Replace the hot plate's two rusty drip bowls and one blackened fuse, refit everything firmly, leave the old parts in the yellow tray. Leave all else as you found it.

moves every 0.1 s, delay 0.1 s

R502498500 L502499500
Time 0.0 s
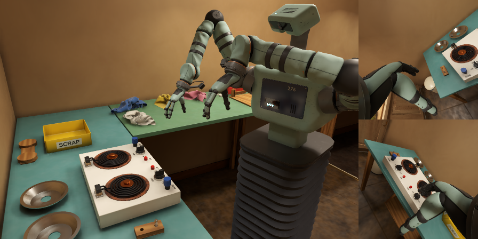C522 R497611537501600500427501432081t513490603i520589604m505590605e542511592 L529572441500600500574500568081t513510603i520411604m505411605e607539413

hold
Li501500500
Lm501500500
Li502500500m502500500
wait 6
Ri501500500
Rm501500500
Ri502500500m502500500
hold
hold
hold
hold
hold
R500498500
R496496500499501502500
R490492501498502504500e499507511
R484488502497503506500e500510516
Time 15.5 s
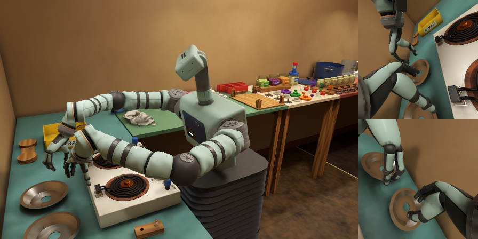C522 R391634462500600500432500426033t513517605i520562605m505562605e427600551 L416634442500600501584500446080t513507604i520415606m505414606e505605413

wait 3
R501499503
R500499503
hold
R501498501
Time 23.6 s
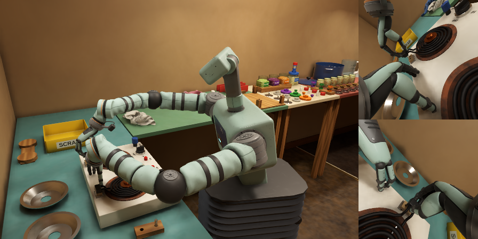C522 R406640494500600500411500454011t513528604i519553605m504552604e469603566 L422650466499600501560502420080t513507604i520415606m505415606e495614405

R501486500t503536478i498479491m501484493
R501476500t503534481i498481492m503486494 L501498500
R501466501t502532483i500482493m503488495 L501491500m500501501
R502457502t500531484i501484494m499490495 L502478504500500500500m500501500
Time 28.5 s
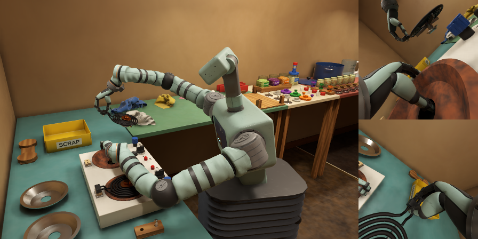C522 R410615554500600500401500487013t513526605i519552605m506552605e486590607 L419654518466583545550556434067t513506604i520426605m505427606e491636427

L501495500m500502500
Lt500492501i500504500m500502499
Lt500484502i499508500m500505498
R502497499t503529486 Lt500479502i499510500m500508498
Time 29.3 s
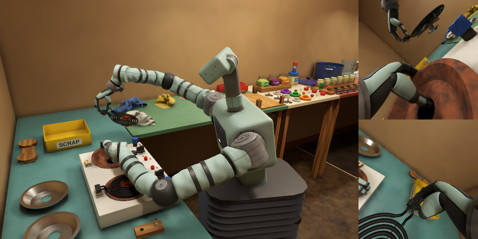C522 R410615554500600500401500487013t513526605i519552605m506552605e486589607 L418653518466583545550556434055t513499605i520428605m505434604e491636427

hold
hold
L501491501
L500482503
L500473503
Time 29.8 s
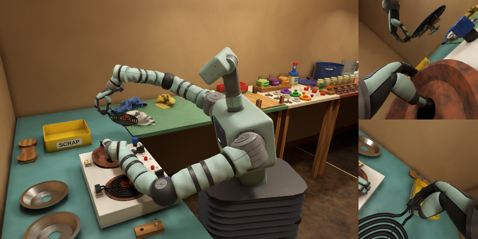C522 R410615554500600500401500487013t513526605i519552605m506552605e486589607 L418650519466583545550556434054t512499605i520429605m505435604e490634427

R502497498 L501466500
R502497493 L502462489500498500500
R503497486 L502464477500497500500e499478482
R505497475 L502477463500495499500
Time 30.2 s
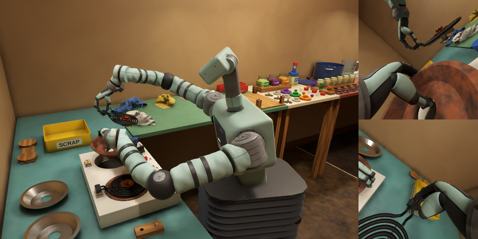C522 R410615552500600500401500487013t513527605i519552605m506552605e485589605 L418635515465583544551556435054t512499605i520429605m505435604e489625423

R506497466 L502491451499493499500i500511500m500503500
R506497463 L502497447499493499500
R507497464 L502499447500493499500
R506498473 L502499448500493499500
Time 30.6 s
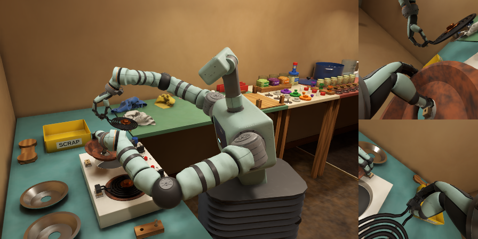C522 R412614536500600500401500487013t513527605i519552605m506552605e480588597 L418633492462584539559555441054t512498605i520428605m505435604e496624407

R504497483 L502498448499493500500
L502498449499493500500
R502498499 L502499449499493499500
L502498448499493499500
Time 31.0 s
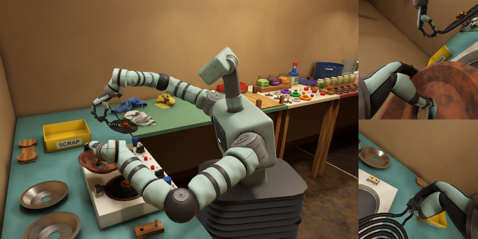C522 R413614532500600500401500487013t513527605i519552605m506552605e479587594 L418633469458584534565554447054t512498605i521428605m505435604e506622394

L501498448499492499500
L501498449500492499500
L502498449500493499500
Ri499489496m499492497 L502498449499493499500
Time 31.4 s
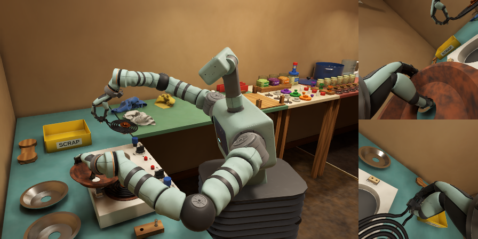C522 R413614532500600500401500487013t513527605i519552605m506552605e479588594 L418633446456585529572553455053t512498605i521429605m505435604e516619384

L501498449499492499500
L501499449499492499500
L501498449499493499500
L501498449499493500500
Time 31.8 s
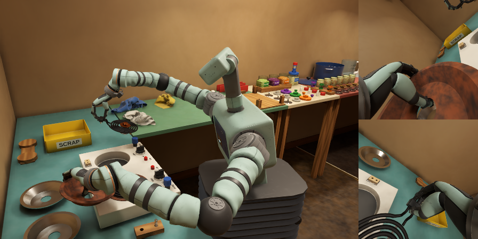C522 R413614532500600500401500487013t513527605i520552605m505552605e479588594 L418633425454586524577552462053t512498605i521429605m505435604e523617380

L502498449499492500500
L502498449499492499500
L501498450499492499500
L501498452499493499500
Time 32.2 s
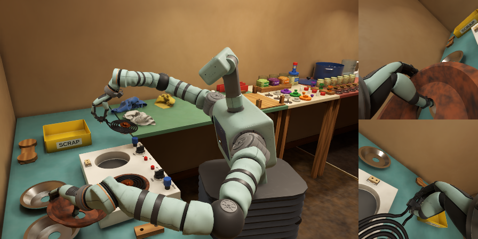C522 R413614532500600500401500487013t513527605i520552605m505552605e479588594 L418633399452586517581551472053t512498605i521429605m505435604e530616376

L501498456499494499500
L501498467499495500500
L502498480500496500500
L502498491
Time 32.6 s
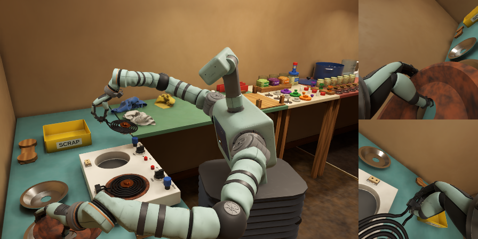C522 R413614532500600500401500487013t513527605i520552605m505552605e479588594 L418633384452587514583550477053t512498605i521429605m505435604e530617376

Lt502486500m500502500
hold
L501497501499500500500
hold
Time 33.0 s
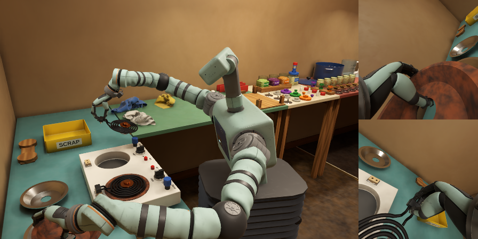C522 R413614532500600500401500487013t513527605i520552605m505552605e479588594 L418633383452587513584550478053t513497605i521429605m505435605e531617376

hold
hold
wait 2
R501498502 L501498503
R501498503
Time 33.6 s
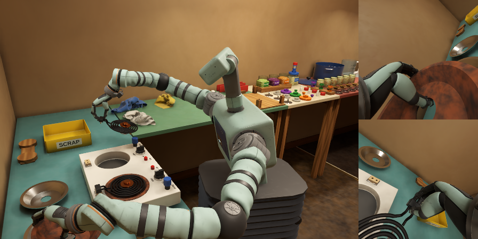C522 R413614532500600500401500487013t513527605i520552605m505552605e479588594 L418633383452587513584550478053t513497605i521429605m505435605e530617376

Rt504530486i498490497 L502497502e498497501
hold
R502497501
hold
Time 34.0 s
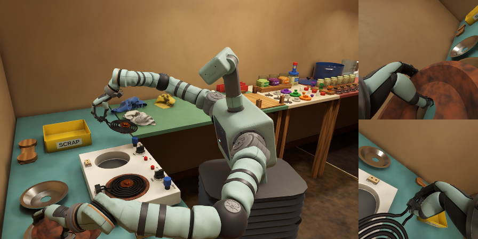C522 R413614532500600500401500487013t513527605i520552605m505552605e479588594 L418633383452587513584550478053t513497605i521429605m505435605e531616376

hold
B500500499
B503498493
B507494482
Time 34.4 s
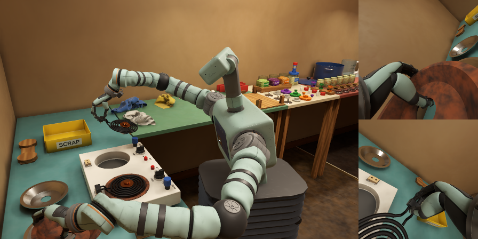C522 R413614533500600500401500488013t513527605i520552605m505552605e479588595 L417633384452587513583550477053t513497605i521429605m505435605e529616377

B512491471
B516487461
B519484452
B522481443
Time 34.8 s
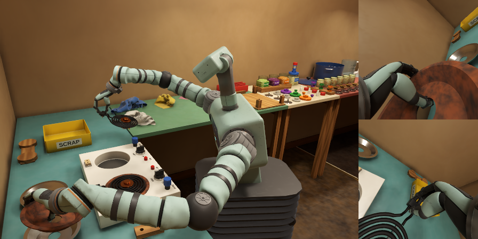C522 R409615557500600500400500500013t513527605i520552605m505552605e483588611 L396633409454587519580550467053t513497605i521429605m505435605e507616388

B525479436
B527477431
B529475427
B530474423
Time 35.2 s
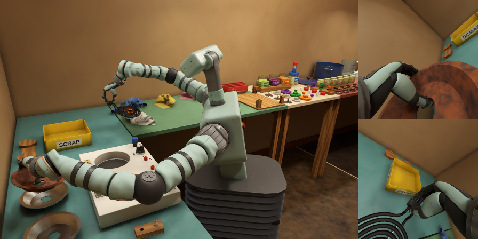C522 R411614600500600500402500521013t513527605i520552605m505552605e494588637 L367633458459587528572550451053t513497605i521429605m505435605e471616414

B530474422
B529474424
B528475426
B527477430
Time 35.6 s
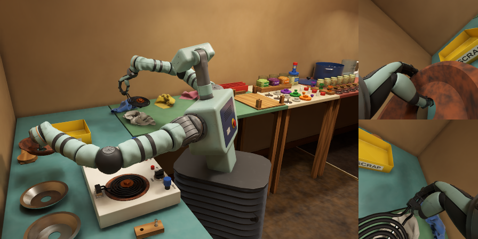C522 R423615647500600500410500543013t513527605i520552605m505552605e514587663 L347633519467587537558550436053t513497605i521429605m505435605e438616452

B525479435
B522481443
B519484451
B516487460
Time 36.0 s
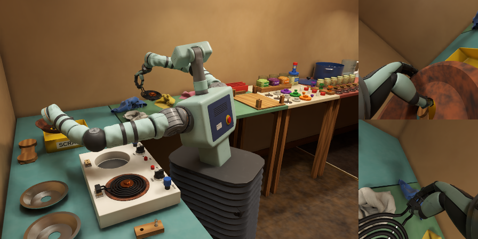C522 R441615680500600500419500559013t513527605i520552605m505552605e532587680 L342633568474587542546550426053t513497605i521429605m505435605e420616485

B512490470
B507494481
B503498492
L501498497
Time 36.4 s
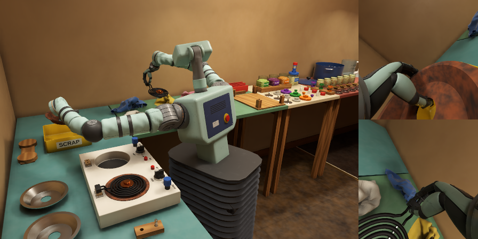C522 R448615692500600500423500564013t513527605i520552605m505553605e539587685 L343633586476587544541550423053t513497605i521429605m505435605e415616498

hold
hold
hold
hold
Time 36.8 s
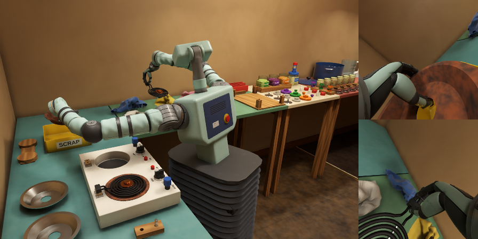C522 R448614690500600500423500564013t513527605i520552605m505553605e539588685 L343633585476587544541550424053t513497605i521429605m505435605e415616498

hold
hold
hold
hold
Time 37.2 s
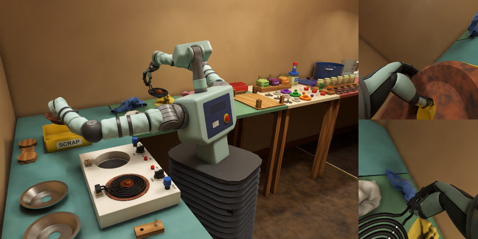C522 R448614691500600500423500564013t513527605i520552605m505553605e539588685 L343633585476587544541550424053t513497605i521429605m505435605e415616498

hold
L503504503498500499500
Rt503530485m499492498 L503512505495501498500
L504521508492501496500
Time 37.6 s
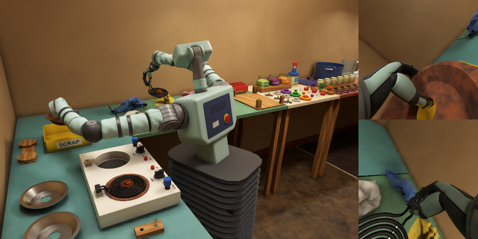C522 R448614691500600500423500564013t513527605i520552605m505553605e539588685 L343636586478589541541546422053t513497605i521429605m505435605e414616499

L505528510491501495500
L504530509493501496500
L503528505495500498500
L503527501497500499500
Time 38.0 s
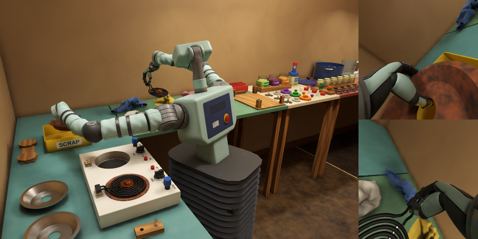C522 R448615691500600500423500564013t512527604i520552605m505553605e539588685 L344650589484594531543535417053t513497605i521429605m505435605e413620505

L503525500
L502520500
L501514500t501490501i498509500
L501506500t500497500i499503500m500501500
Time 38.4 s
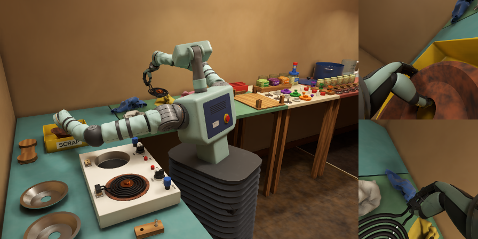C522 R448614691500600500423500564013t512527604i520552605m505553605e539587685 L344660589485594531543534416053t513497605i520429605m505435605e413625506

L502500499t500501500i500499500m500499500
Li501499500m500498500
L502496499t500501500i501498500m500498500
L502496499t500501500i500498500m500497500
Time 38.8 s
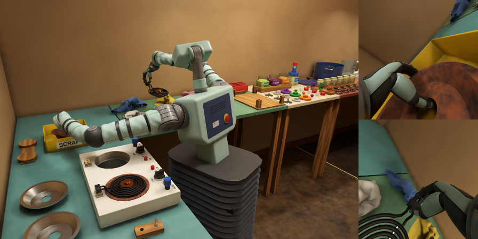C522 R448614691500600500423500564013t512527604i520552605m505553605e539587685 L344661589484594531543534416058t513500604i521426605m506433605e414626506

Lt500505500i500494500m500493500
L502497499t500511499i499487500m500482501
Li499486499m500480500
L502497499t500505499i499492499m500485500
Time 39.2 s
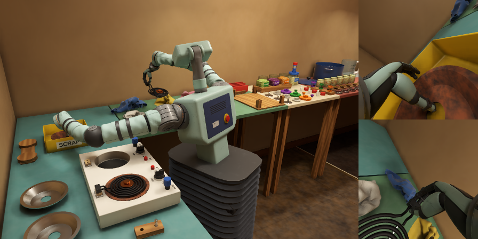C522 R448614691500600500423500564013t512527604i520552605m505553605e539588685 L345660589485594531543534416078t513508604i520415605m506420606e414625506

L502497499
Lm500498500
hold
hold
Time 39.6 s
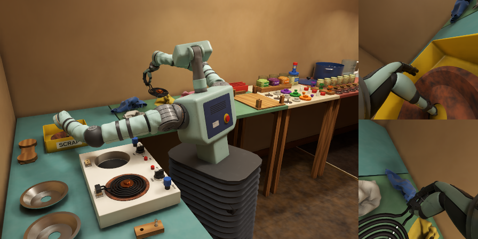C522 R448614691500600500423500564013t512527604i520552605m505553605e539588685 L345660589485594531543534416081t513511603i520410604m506410605e414625505

hold
L503489498
L504480496
L504471495
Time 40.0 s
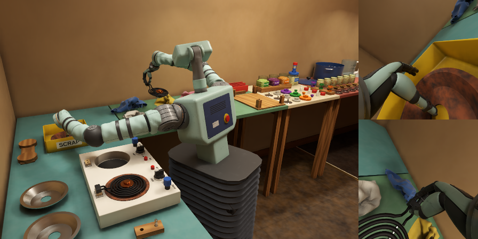C522 R448614691500600500423500564013t512527604i520552605m505553605e539588685 L345656588484594530543534416081t513511603i520410604m506410605e414623504

L504463497
L504456502499498500500e497476502
L504454509498496499500t500497501i500506501m500503500
L506468523497491496500t500495501i500508501m500505499
